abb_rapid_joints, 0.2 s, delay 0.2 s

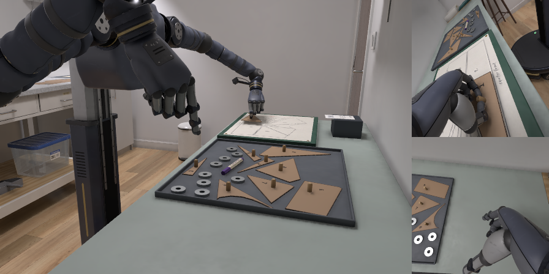R joints 10 68 19 100 84 -101 35, 426 -456 255, -26 48 -84, 88 -23 -41, 72, tips 15 -12 123, 15 106 124, 6 44 75, -10 40 66, -21 39 60. L joints 3 86 -35 63 141 -76 -121, 328 583 35, 1 -6 -100, -23 97 -6, 2, tips 17 -34 106, 19 -57 108, 6 -44 69, -10 -41 62, -21 -40 56. Torso joints 714. Base. Camera 687 -977 363, -34 90 -26, 94 35 0
T_ROB_R: MoveAbsJ [10.1,67.8,18.7,100.3,83.8,-100.9,34.6], vmax, fine, tool0;
T_ROB_R: g_MoveTo 71.9;
T_ROB_R: Set_thumb [15.1,-12.3,123.0];
T_ROB_R: Set_index [15.4,105.6,123.8];
T_ROB_R: Set_middle [6.0,43.7,74.6];
T_ROB_R: Set_ring [-9.7,39.8,66.2];
T_ROB_R: Set_little [-21.5,39.0,59.9];
T_ROB_L: MoveAbsJ [3.4,85.6,-35.5,63.2,141.4,-76.0,-120.8], vmax, fine, tool0;
T_ROB_L: g_MoveTo 1.8;
T_ROB_L: Set_thumb [17.3,-33.6,106.0];
T_ROB_L: Set_index [18.9,-56.6,107.9];
T_ROB_L: Set_middle [6.2,-44.1,69.4];
T_ROB_L: Set_ring [-9.8,-41.1,61.5];
T_ROB_L: Set_little [-21.0,-40.2,55.6];
Set_torso [713.9];
Set_base [0.0,0.0,0.0];

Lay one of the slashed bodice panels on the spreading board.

T_ROB_R: Set_thumb [14.9,-12.0,123.1];
T_ROB_R: Set_index [15.4,105.7,124.1];
T_ROB_R: Set_middle [5.9,43.4,74.6];
T_ROB_R: Set_ring [-9.8,39.8,66.1];
T_ROB_R: Set_little [-21.3,39.0,59.8];
T_ROB_L: MoveAbsJ [2.7,86.0,-35.7,64.2,141.2,-73.8,-120.9], vmax, fine, tool0;
T_ROB_L: g_MoveTo 0.4;
T_ROB_L: Set_thumb [17.2,-34.4,105.3];
T_ROB_L: Set_index [19.4,-53.9,106.4];
T_ROB_L: Set_middle [6.2,-44.1,69.3];
T_ROB_L: Set_ring [-9.9,-41.1,61.8];
T_ROB_L: Set_little [-20.6,-40.2,55.6];
